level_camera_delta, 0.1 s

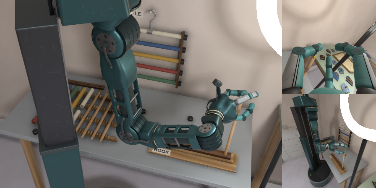R 378 687 802, 87 0 50, 50 1 -87, 36, tips 0 -26 153, 23 13 152, -23 13 152. Base. Camera 1759, 1 64 76, 100 -2 0

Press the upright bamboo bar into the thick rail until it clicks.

R479482500499500499499t500500500i500500500m500500500 B500500500
